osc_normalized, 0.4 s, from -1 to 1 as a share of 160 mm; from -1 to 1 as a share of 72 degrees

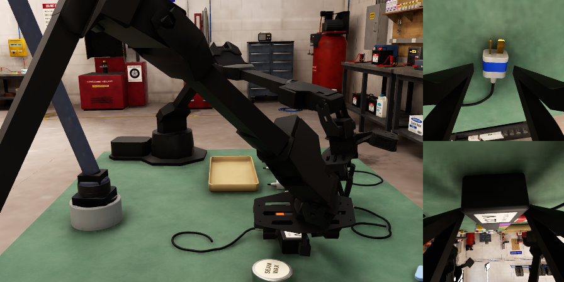R 384 -70 25, -7 74 -67, -100 -10 0, 66. L 501 80 24, 18 -3 -98, 27 96 3, 44. Camera 318 -714 344, -11 96 -24, 99 11 -2

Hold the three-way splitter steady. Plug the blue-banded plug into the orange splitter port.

[-0.003, 0.007, -0.018, 0.001, -0.001, 0.003, -0.83, 0.004, -0.001, -0.014, 0.000, 0.001, 0.002, -0.19]
